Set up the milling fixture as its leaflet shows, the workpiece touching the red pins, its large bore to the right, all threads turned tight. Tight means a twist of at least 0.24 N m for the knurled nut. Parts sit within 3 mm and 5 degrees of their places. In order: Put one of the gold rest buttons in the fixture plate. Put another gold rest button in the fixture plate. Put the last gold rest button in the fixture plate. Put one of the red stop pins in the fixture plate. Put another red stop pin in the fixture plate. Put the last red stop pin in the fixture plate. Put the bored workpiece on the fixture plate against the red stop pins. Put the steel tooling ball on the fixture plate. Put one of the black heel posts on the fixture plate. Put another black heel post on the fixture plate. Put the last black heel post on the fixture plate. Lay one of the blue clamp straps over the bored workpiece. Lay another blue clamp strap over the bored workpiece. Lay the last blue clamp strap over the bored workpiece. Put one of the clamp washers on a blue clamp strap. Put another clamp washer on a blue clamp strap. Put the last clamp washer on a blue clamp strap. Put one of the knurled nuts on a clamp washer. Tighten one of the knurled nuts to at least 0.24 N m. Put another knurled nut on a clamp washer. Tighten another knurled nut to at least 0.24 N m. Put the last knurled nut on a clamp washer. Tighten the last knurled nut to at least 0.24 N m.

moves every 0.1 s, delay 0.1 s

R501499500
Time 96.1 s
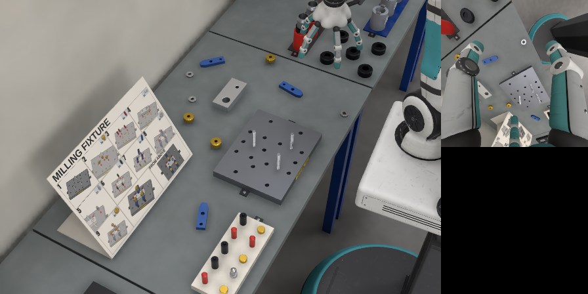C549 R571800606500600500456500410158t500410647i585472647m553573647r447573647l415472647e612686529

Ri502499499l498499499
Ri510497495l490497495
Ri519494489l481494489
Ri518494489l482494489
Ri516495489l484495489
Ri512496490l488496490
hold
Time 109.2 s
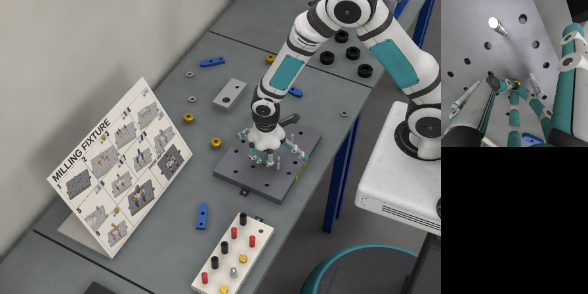C549 R526860550505600504455506411012t500486647i609465633m508511646r491511646l391465633e566706533

R501503500i503499497l497499497
R501504501
R501505501
R502505500
R502507500
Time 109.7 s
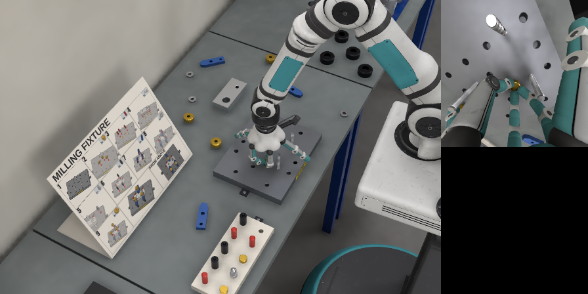C549 R526861550505600504455506411012t500486647i612464629m509511646r492511646l388464629e565707533

R503508501r499502502
R502499501m499502501
Rr498503503
Rm499502501
Rm500501501
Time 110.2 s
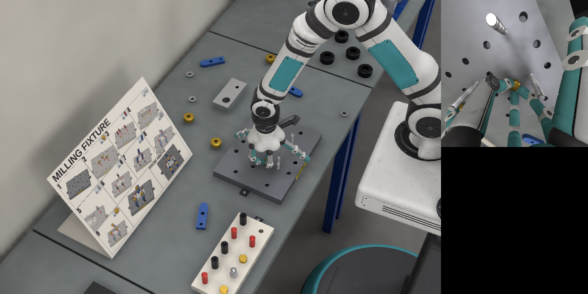C549 R526861550505600504455506411013t500485647i613464629m508511646r491512647l387464629e565707533

hold
hold
R501499500
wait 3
Rt500499500m501502500r500501500
Rt500496500m504505500r498504500
Rm504506500r498504499
Rm503503500r498502500
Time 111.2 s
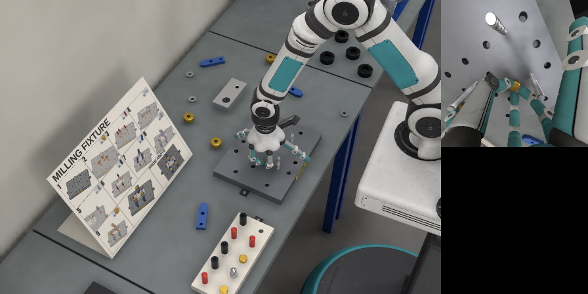C549 R525861550505600504455506411018t500483647i613464629m510514647r490514647l387464629e565707533

Rm501500500r499501500
Rt500499500
R502498501499500501500t500498500m500500499r499501500
R502493501497500503500t500494500m502504500r497504500
R502486499497500505500m503504500
R499476490498498503500
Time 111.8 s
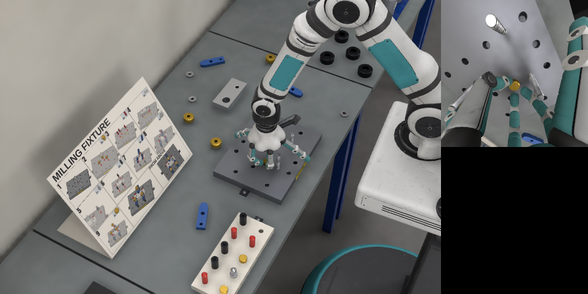C549 R526860550503600502455503411025t500479647i613464629m512516646r488516647l387464629e566706533

R495471477499495501500
R490478463500493500500
R487489453500493500500
R485496448499493500500
R485498448499493500500
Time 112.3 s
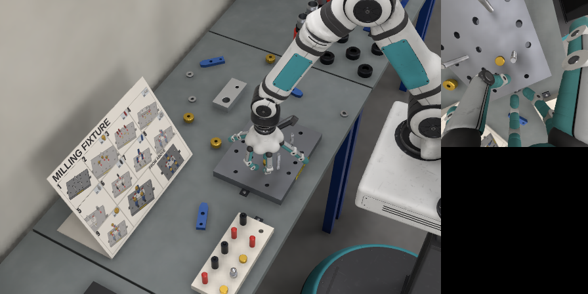C549 R521849535500600501463501407032t500476647i613464629m515520647r486519647l387464629e573699524

R485499448499493500500
R486500448499492500500
R486500448499492500500
R485499448499493501500
R485499448499493501500
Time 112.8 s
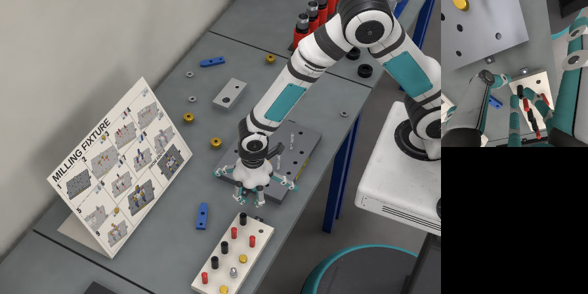C549 R512849506500600501476501403033t500476647i613464629m515520647r486519647l387464629e568702510

R486499448499493500500
R486499448499493500500
R485499448499493500500
R485499448499493500500
R486500448499493501500
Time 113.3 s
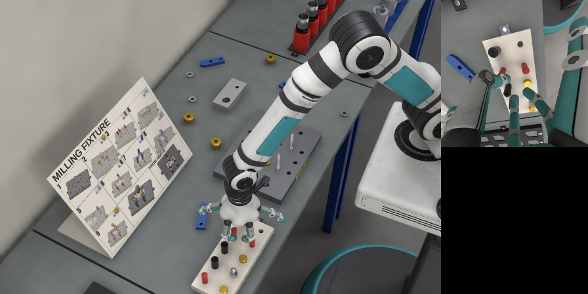C549 R503849478500600501489501401033t500476647i613464629m515520647r486519647l387464629e564707496

R486502449500493501500
R487507451500493500500
R488519458499493500500
R491528469499494501500
R496528484499496501500
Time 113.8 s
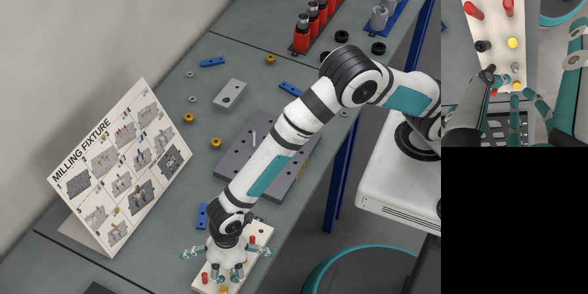C549 R495854451500600501502501400033t500476647i613464629m515520647r486519647l387464629e559718483

R500521495499498501500
R501513500
R502506501
R501502501
hold
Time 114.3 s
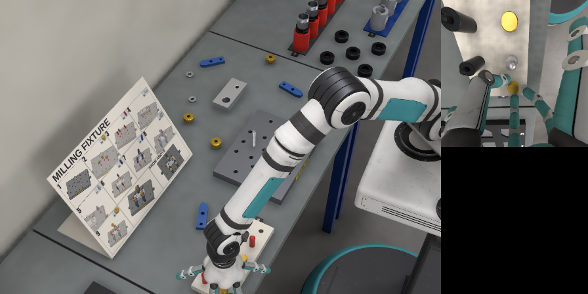C549 R493864446500600500506500400033t500476647i613464629m515520647r486519647l387464629e555726478

hold
R501499502500499499500
R500499502t500502500m499499500r501498500
R500499502t500506500m497496500r503496500
Rr503496500
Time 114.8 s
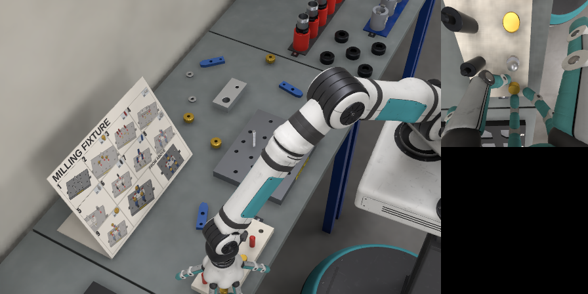C549 R493864447500600500507500400031t500477647i613464629m514519647r487519647l387464629e554726479

Rt500506500m497496500r503495500
R501499500t500505500m497496500r503495500
Rm497496500
Rt500504498i499500501m498497498r502497498l501500501
Rt500511493i496501504m494493494r506492494l504501504
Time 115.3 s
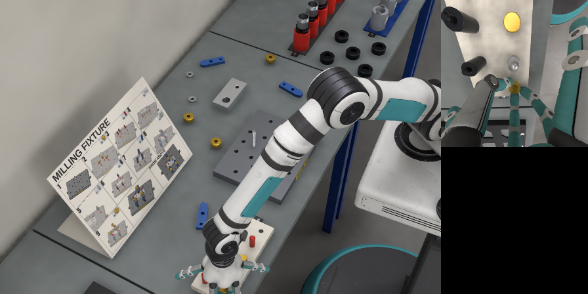C549 R493864447500600500507500400019t500483648i613464629m511514647r490514648l387464629e554726479

R501499501t500515490i494502505m492490492r508489491l506502505
R501494501t500509494i494502505m496495496r505493495l506502505
R501487501t500510494i494502505m495493496r506492495l506502505
R502478501t500512493i494502505m494492495r507490494l506502505
R502469503t500514492i494502504m493490494r508489493l506502505
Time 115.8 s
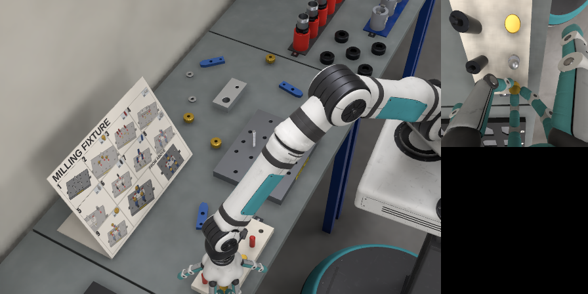C549 R493861447500600500507500400017t500484646i606466635m510514646r490514646l394466635e555725479

R504460511i494502504m492490493r508488492l506502504
R506456520i494502504l506502504
R509460530t500515491i493502504m492490493l505502503
R511467539t500517490i493502504m491488492r510486491l506502503
R512476545t500519488i494502503m490486490r511485489
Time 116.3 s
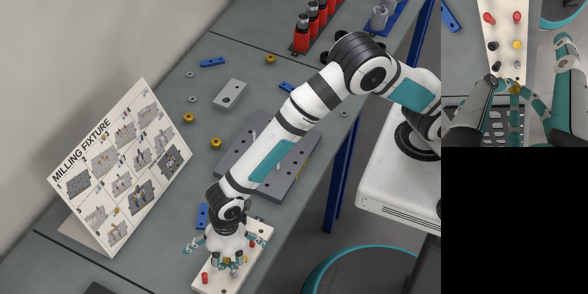C549 R496841457500600500507500400017t500485646i596469642m510514646r490514646l403469641e564711487

R513483548t500520487i495502503m489486490r512484488l505501502
R514488549t500518489i495502502m490488491r510486490l505502502
R515492550500499500500t500518488m489487490r511485489l504501502
R515496551t500519487m489486489r511484488
R514498552t500517489m490488491r510486490
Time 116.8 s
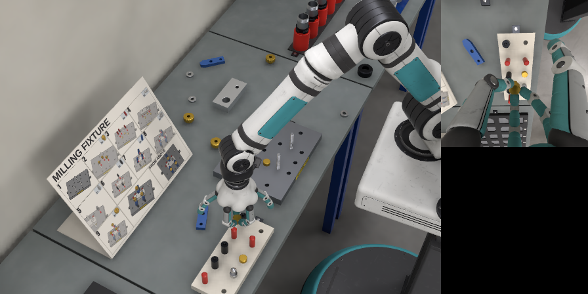C549 R503834483500600499508499400016t500485645i588471645m510513645r490513646l410471645e573700501

R514498551t500515491m491489493r509487491
R514499551t500518489m490487491r511485489
R515499551t500520487m489485490r512483488
R515499551m488485489
R515499551r512484488
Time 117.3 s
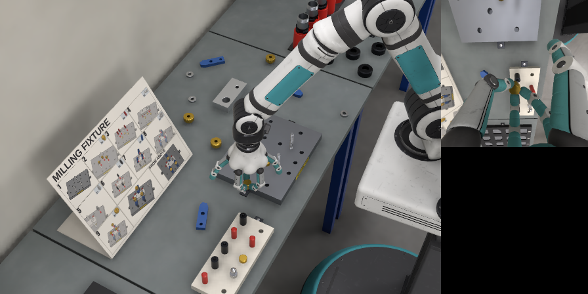C549 R511834511500600499508499400016t500485645i588472645m510513646r490513646l411471645e578695512

R514499551m489486489
R514500551501499500500
R514502551
R515505551
R514509550
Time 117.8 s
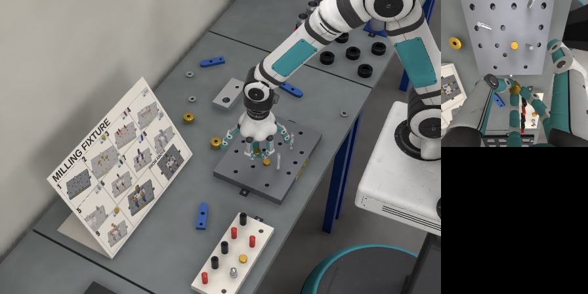C549 R518835539500600499509499400016t500485645i588472645m510513645r490513646l411471645e582694522

R513516547
R512523544
R510532535
R508538525
R505535514
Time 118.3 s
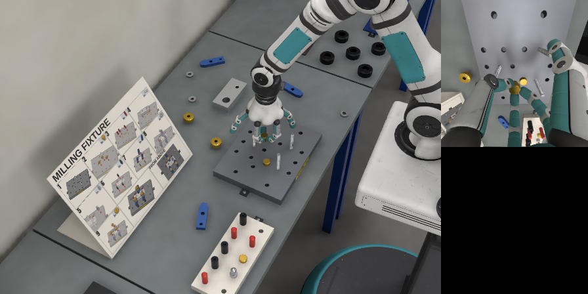C549 R524847561500600499509499400016t500485645i588472645m510513645r490513646l411471645e577699535

R503526506501500500500
R501515501
R501507500
R501502500t500514491m491491493r509488491l501500500
Rt500513493m492491494r509489492
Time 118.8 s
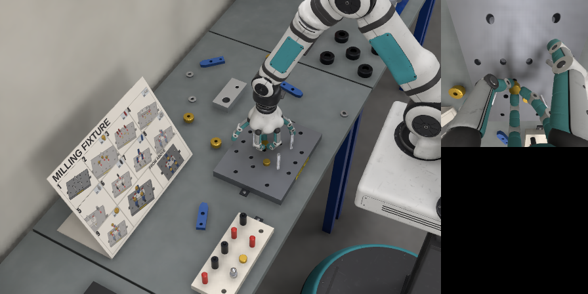C549 R525858564500600500509500400016t500485645i588472645m510513645r490513646l411471645e569706541

hold
Rt500513492r509488492l499500500
hold
hold
hold
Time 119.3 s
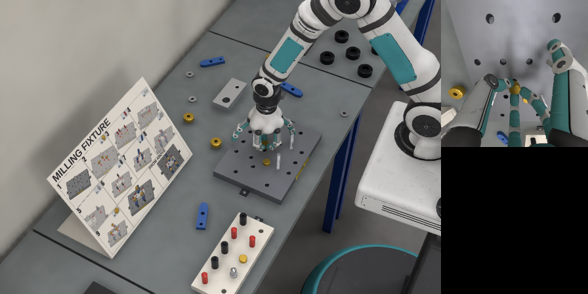C549 R525858564500600500509500400017t500485646i588472645m510514646r490514646l411471645e569706541

hold
R501500500
R500501501
R500502501
R500503501
R501503500
R501504500
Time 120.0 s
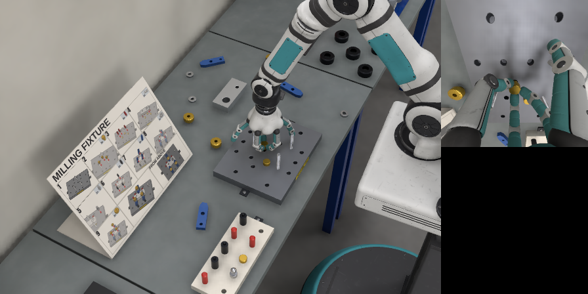C549 R525859564500600500509500400017t500485645i588472645m510514646r490514646l411471645e568707541

R502504500
R502504500
R501506500t500515491m490489492r511486490
R501506501m490490493r510487491l501500500
R501504501t500514492m491491493
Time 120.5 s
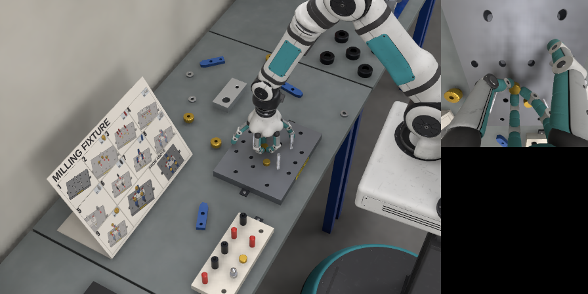C549 R525862564500600500509500400017t500485645i588472645m510514646r490514646l411471645e566709542

R501503501
R501502500r510488491
Rm491490493r510487491l499500500
Rt500517489m489488491r511486489
R502501501t500519488m488486490r512484488
Rt500520487m488486489r513483487
R501499500
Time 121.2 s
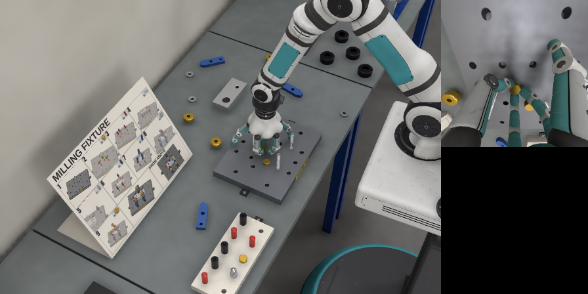C549 R525863564500600500509500400016t500485645i588472645m510514645r491513646l411471645e566710543

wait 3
Rt500513493m492491494r508489493
Rt500502499m499498499r501498499
Rt500499500m500501500r500501500
Rm500501500r500501500
Rt500499499m500501499r500501499
hold
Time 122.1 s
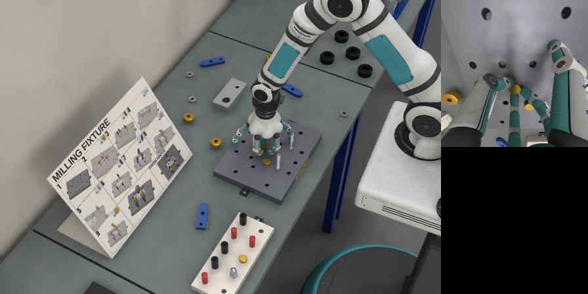C549 R525863564500600500509500400020t500482646i588472645m511515646r490515646l411471645e566710542

Rt500496500i502499499m502503500r497503500l498500499
Rt500495500m503504500r497504500
Rt500496500m502503500
Rm500501500r499501500
R501497500i509497496m500501501r499501501l492497495
R501492501t500499501i512496493l487495492
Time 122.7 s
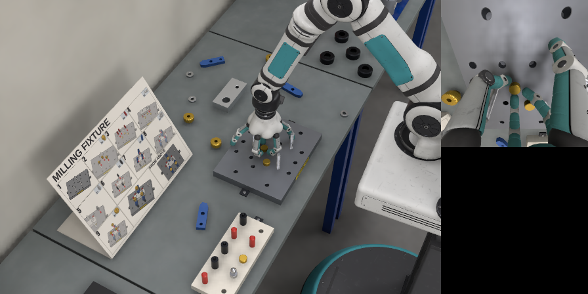C549 R524863564500600500509500400029t500478645i590471644m513518645r487518646l409471644e566710542

R502482500t500498501i516495490m501501501r499501501l487495492
R501467498i513496491l488496492
R500455494i510497492l490497492
R499449488i507498494l492498493
R498450481m500501500l495498495
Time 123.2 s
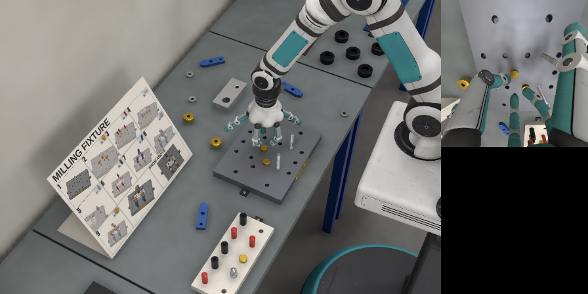C549 R524847562500600500509500400032t500476646i609465633m514519646r486519647l392465633e574702537

R496454473i503499497l497499497
R495460466
R493466459
R492473454499503500500
R492480451499513500500
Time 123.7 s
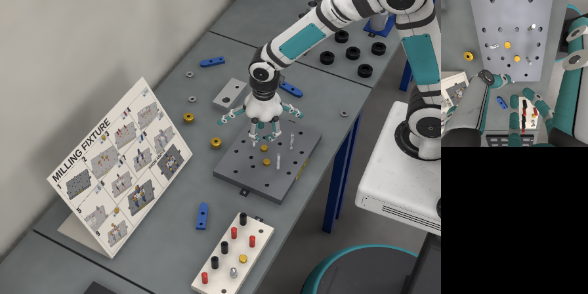C549 R521825544500600501509501400032t500476646i612464629m514520646r486519647l388464629e589691524

R492486449499523500500
R491492447499531500500
R491496447499536500500
R491499447499537500500
R491502447499537500500
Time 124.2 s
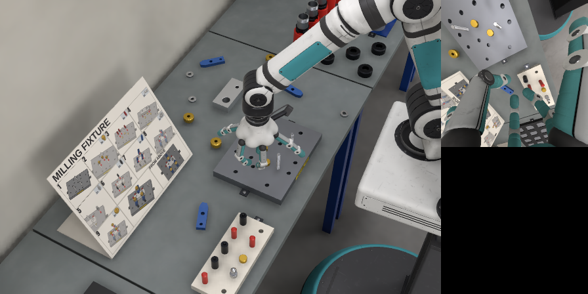C549 R515820516500600501458501409032t500476646i612464629m514520646r486519647l388464629e592689515

R492506447499537500500
R492511448499537501500
R491517449499538501500
R492524452499538500500
R492531457499537500500
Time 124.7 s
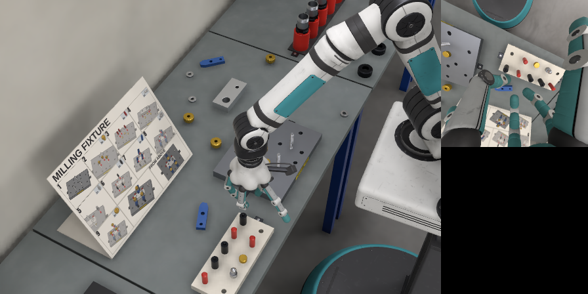C549 R510826487500600501410501457032t500476646i612464629m514520646r486519647l388464629e584693506

R494538463499537501500
R495544471499537501500
R497549479499537501500
R498551486499536501500
R500548493499531501500
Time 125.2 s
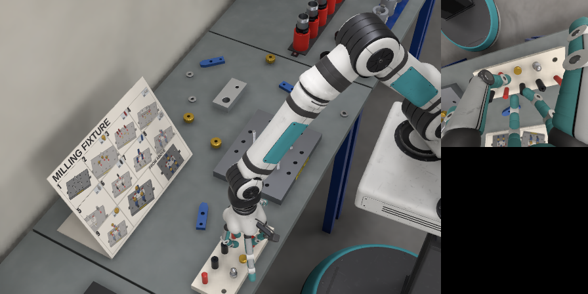C549 R507849470500600501403500525032t500476646i612464629m514520646r486519647l388464629e568705494

R501537498499520501500
R501525500499510501500
R501514501
R501506501500501500500
R501502501
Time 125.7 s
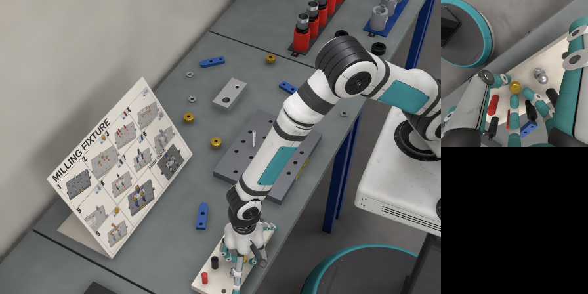C549 R506864469500600500413500549032t500476646i612464629m514520646r486519647l388464629e558715489

R501500500
hold
hold
R500498501
Rt500501500m499499500r501499500
Rt500505500m497496500r503496500
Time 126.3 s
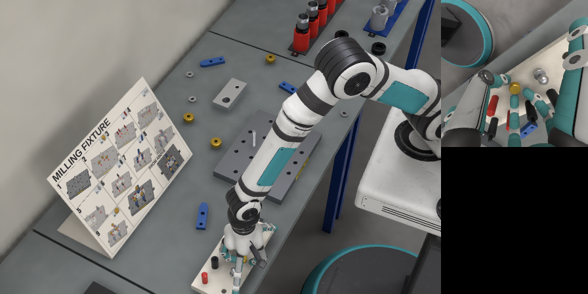C549 R506864469500600500413500549032t500476646i612464629m514520646r486519647l388464629e558716489

Rt500508500m495493500
Rt500504500m497496500r503496500
Rt500504500m497495500r503496500
Rt500501500m500499500r500499500
Rt500507496i498500502m496494496r504495496l502500502
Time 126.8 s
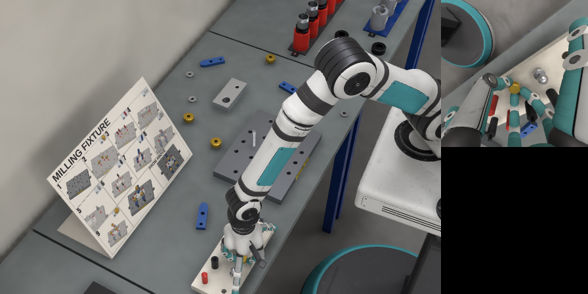C549 R506864469500600500413500549020t500482647i612464629m510515647r489515647l388464629e558716489

Rt500513492i496501504m493490493r507491493l504501503
Rt500515491i494502505m492488492r508489492l506502505
R501494500t500515491i494502505m491488492r508489493l506502505
R501488501t500516490i494502505m491487491r508489492l506502505
R501480502500501501500i494502505r509488492l506502505
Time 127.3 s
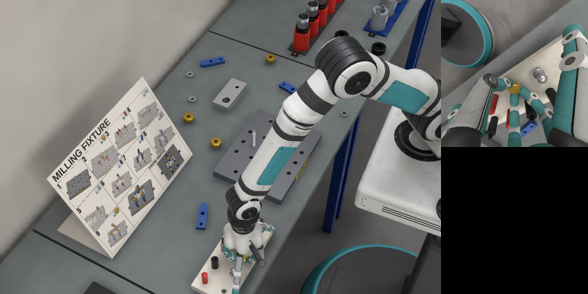C549 R506863469500600500413500549017t500484645i607465634m509513646r490513645l393465634e558715489

R502474504500503500500t500517490i494502504m490487491l506502504
R503467514500505500500i494502504m490486490l506502504
R504465527500507500500t500518489i494502504r509487491l506502504
R506471539500508500500i493502504r510487491l507502504
R508481546500508500500t500520487i493502504m489484488r511485489l507502504
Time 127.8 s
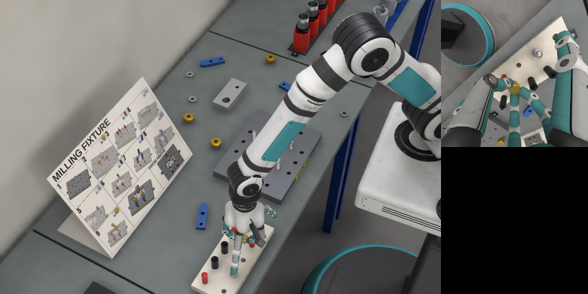C549 R507847477500600500417500556016t500484645i598468640m509513646r490513645l402468640e566706495

R509490550500508500500i494502503m488483488l507502504
R510495551500508500500i494502503l505502503
R512498551501508500500l504502502
R513499550501508500500
R513498550501508500500
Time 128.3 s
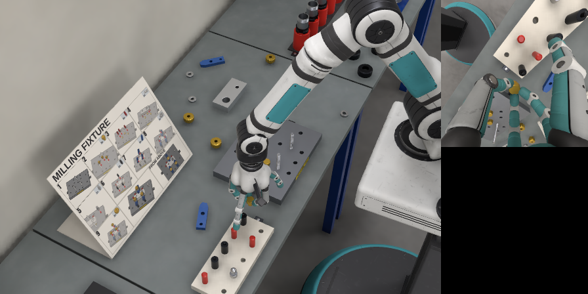C549 R512844504499600500427500568016t500485645i590471645m509513646r490513645l410471645e572699509

R514499551500508500500
R516499550500508500500
R517499550501508500500
R518499549501508499500
R518499549501508500500
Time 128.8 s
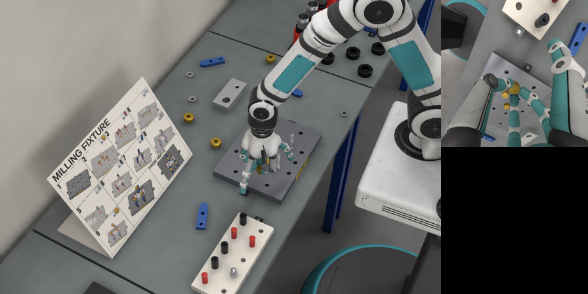C549 R520844531499600499438500579016t500485645i589471645m509513646r490513645l411471645e577697521

R520499548501508500500
R521500548501508500500
R521502548501508500500
R521507546501508500500
R520516541501508500500
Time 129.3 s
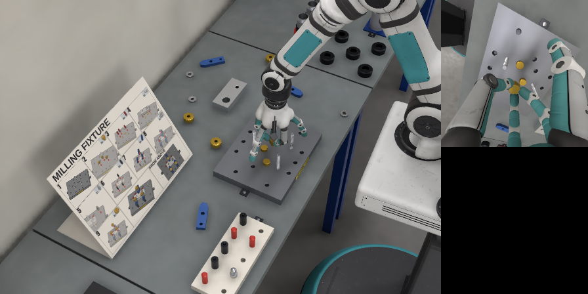C549 R531845557499600499451500587016t500485645i589471645m509513646r490513645l411471645e581696532

R517525534501507499500
R511527521501506499500
R505523508501504500500
R502514501
R501507500
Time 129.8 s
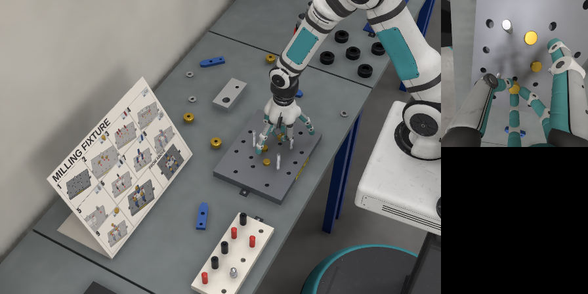C549 R537857569500600500461500592016t500485645i589471645m509513646r490513645l411471645e576703544

hold
hold
hold
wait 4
R501500500499500501500
R501501500499500502500
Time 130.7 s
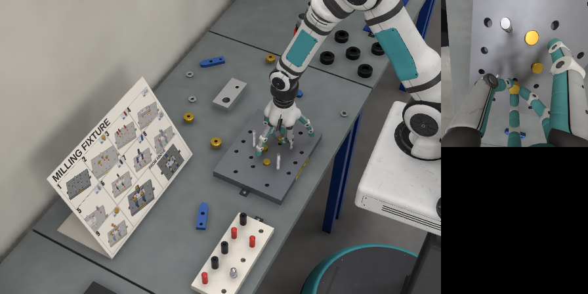C549 R537858569500600500460500592016t500485645i589471645m509513646r490513645l411471645e575704544

R501502500500500502500
R501502500
R501503500
R501504500499500501500
R501504500
